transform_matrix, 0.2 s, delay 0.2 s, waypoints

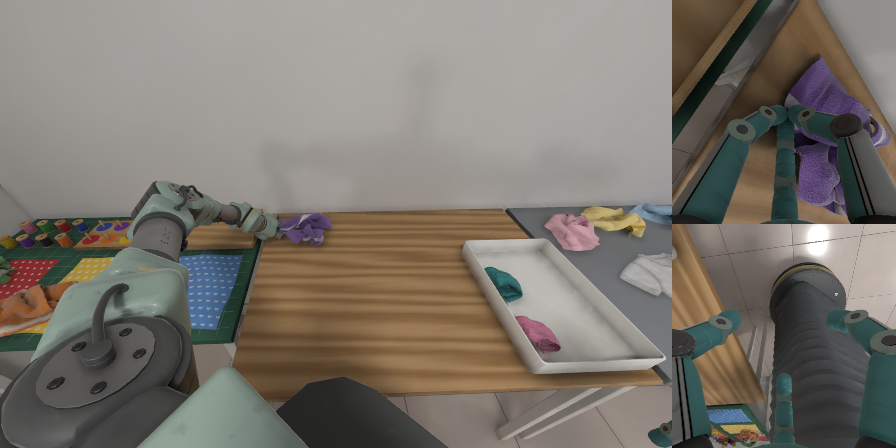R 377 -257 1000, -10 14 -98, -99 -6 10, 89, tips 0 -53 147, 46 26 146, -46 26 147. L 544 686 800, 59 24 -77, 72 28 64, 1, tips 0 13 147, 6 -2 149, -6 -2 149. Base. Head 37 39. Camera 93 53 1443, 62 47 -63, 61 -80 0
right matrix: 0.041 -0.994 -0.105 0.377 -0.988 -0.055 0.141 -0.257 -0.146 0.098 -0.984 1.000; gripper: 0.089; thumb: 0.000 -0.053 0.147; index: 0.046 0.026 0.146; middle: -0.046 0.026 0.147
left matrix: -0.367 0.715 0.594 0.544 0.930 0.278 0.240 0.686 0.006 0.641 -0.768 0.800; gripper: 0.001; thumb: 0.000 0.013 0.147; index: 0.006 -0.002 0.149; middle: -0.006 -0.002 0.149
base: 0.000 0.000 0.000
head: 0.650 0.682

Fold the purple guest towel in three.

right matrix: 0.039 -0.994 -0.106 0.377 -0.988 -0.054 0.144 -0.258 -0.148 0.099 -0.984 1.000; gripper: 0.090; index: 0.046 0.027 0.146; middle: -0.046 0.027 0.147
left matrix: -0.365 0.671 0.645 0.553 0.931 0.262 0.254 0.688 0.001 0.693 -0.721 0.804; gripper: 0.000; thumb: 0.000 0.006 0.147; index: 0.000 0.000 0.147; middle: 0.000 0.000 0.147
head: 0.633 0.688
